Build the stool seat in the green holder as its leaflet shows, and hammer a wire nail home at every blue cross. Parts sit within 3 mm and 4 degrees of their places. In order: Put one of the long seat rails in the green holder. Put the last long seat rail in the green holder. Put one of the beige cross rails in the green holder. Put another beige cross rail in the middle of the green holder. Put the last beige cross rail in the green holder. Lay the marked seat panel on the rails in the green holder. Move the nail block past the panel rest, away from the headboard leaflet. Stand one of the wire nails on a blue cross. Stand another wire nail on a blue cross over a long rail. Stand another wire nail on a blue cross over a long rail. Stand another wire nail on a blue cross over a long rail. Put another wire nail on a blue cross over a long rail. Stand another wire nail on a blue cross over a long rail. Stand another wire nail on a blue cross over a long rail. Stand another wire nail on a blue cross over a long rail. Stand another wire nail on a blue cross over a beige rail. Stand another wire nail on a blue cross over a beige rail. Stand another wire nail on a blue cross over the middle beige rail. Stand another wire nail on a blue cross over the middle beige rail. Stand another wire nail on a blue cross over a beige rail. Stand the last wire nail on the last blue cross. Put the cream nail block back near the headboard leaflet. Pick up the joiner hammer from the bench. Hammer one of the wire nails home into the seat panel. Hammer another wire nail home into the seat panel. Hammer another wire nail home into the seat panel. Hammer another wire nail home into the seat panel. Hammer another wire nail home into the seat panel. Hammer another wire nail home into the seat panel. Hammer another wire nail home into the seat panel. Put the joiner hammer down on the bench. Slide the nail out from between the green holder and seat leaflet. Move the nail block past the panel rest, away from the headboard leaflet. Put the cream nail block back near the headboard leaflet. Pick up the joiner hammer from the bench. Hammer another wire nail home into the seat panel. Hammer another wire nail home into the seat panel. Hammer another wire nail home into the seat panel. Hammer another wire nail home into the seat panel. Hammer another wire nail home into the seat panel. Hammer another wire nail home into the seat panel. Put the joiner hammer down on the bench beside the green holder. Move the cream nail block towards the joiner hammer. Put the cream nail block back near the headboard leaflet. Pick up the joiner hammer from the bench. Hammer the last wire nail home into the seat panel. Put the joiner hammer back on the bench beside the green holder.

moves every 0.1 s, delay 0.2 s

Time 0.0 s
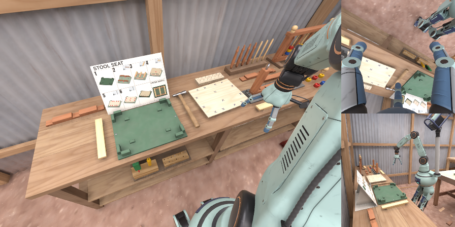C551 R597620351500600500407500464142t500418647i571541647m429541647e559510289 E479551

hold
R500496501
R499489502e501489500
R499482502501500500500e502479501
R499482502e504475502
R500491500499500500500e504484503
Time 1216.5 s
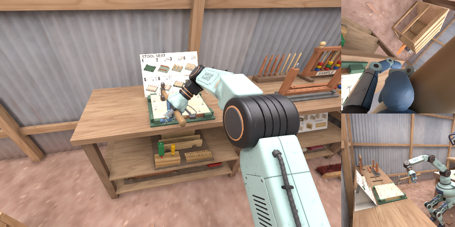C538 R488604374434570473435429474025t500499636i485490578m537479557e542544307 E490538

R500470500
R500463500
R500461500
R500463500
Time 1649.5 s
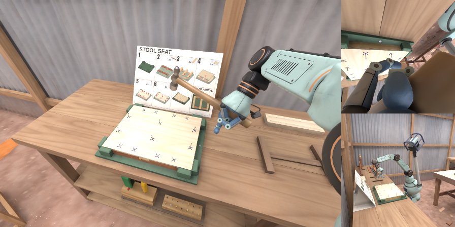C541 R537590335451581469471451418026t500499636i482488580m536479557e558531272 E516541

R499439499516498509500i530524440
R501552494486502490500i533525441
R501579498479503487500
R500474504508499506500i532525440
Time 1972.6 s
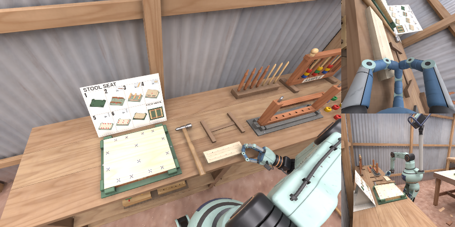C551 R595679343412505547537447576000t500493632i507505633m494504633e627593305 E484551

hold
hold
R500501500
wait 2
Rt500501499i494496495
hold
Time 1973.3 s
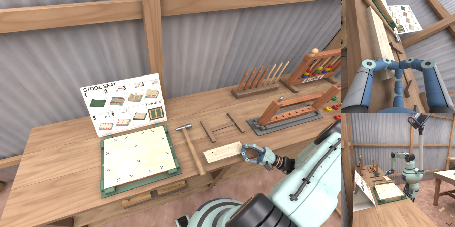C551 R595680343412505547537447576000t500494632i507505633m494504633e627593305 E484551

Rt500502499m504499498
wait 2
R500499500
R500498500
R500498501t500501499m503499498
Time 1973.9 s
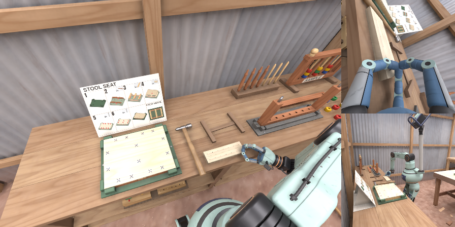C551 R595680343412505547537447576000t500494632i507505633m494505633e627593305 E484551

Ri495497496m502499499
R500500501
hold
R500501500
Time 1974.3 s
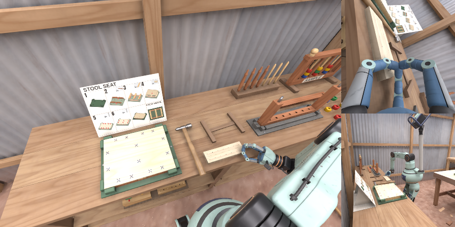C551 R595679343412505547537447576000t500493632i507504633m494504633e627593305 E484551

hold
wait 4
R501501500
hold
hold
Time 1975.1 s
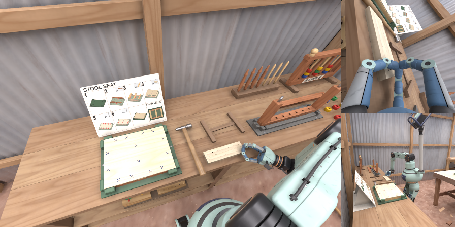C551 R595679343412505547537447576000t500493632i507504633m494504633e627593305 E484551

hold
hold
hold
hold
R500501500
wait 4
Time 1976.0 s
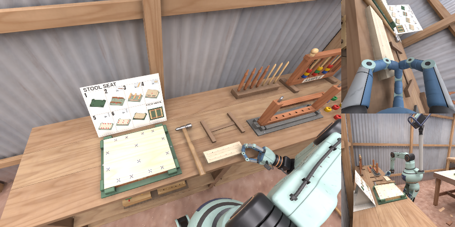C551 R595680343412505547537447576000t500493632i507504633m494504633e627593305 E484551

hold
R500499500
R500498499
hold
R500500499
R499500499
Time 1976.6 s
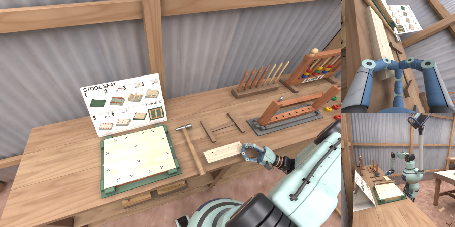C551 R595679343412505547537447576000t500493632i507504633m494504633e627593305 E484551

hold
R500500500
hold
hold
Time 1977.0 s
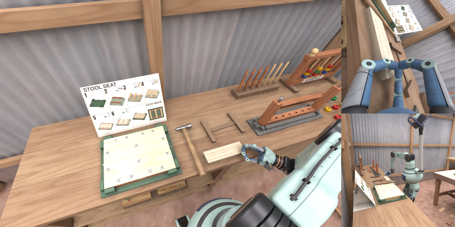C551 R595679342412505547537447576000t500493632i507504633m494504633e627593305 E484551

hold
hold
hold
hold
R500501500
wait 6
R500501500
hold
hold
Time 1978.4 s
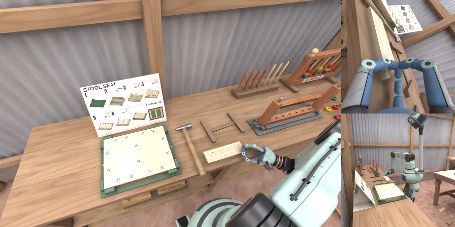C551 R595679342412505547537447576000t500493632i507504633m494504633e627593305 E484551

Ri495496495m503499498
Ri495497496m502500499
Ri495496495
Rt500502499i494496495m503499498
hold
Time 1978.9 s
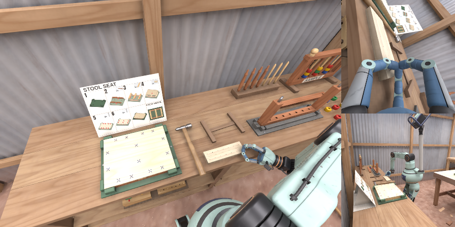C551 R595680342412505547537447576000t500493632i507504633m494504633e627593305 E484551

hold
hold
R501501500
hold
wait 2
